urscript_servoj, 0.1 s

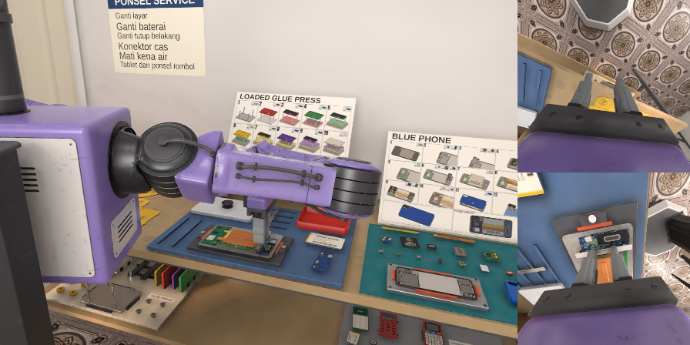R joints 134 99 34 126 46 100 107, 368 -391 57, 1 0 -100, -95 30 -1, 27. L joints 113 37 70 132 75 88 -115, 327 72 141, 0 0 -100, 0 100 0, 40. Torso joints 772. Camera -515 -399 527, 95 2 -32, 2 -100 1
servoj([2.3423, 1.7328, 0.5871, 2.1931, 0.8113, 1.7452, 1.8699]) # right
rq_move(182) # right
servoj([1.9781, 0.6375, 1.2268, 2.3068, 1.3087, 1.5303, -2.0017]) # left
rq_move(146) # left
set_torso([0.772])

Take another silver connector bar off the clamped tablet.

servoj([2.3443, 1.7377, 0.6047, 2.1975, 0.8081, 1.7713, 1.8562]) # right
rq_move(255) # right
